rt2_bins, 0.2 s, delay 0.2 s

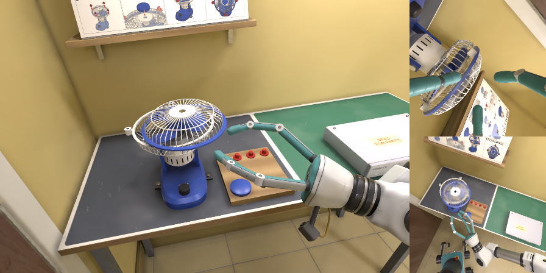R 442 -156 188, 89 45 13, -21 14 97, 52, tips 0 -33 200, 28 16 200, -28 16 200. Base. Camera 182 62 454, 69 -45 -57, -59 -80 -8

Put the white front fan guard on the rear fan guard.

0 128 130 133 107 132 139 104 128 120 128 135 132 128 122 132 128 128 128 128
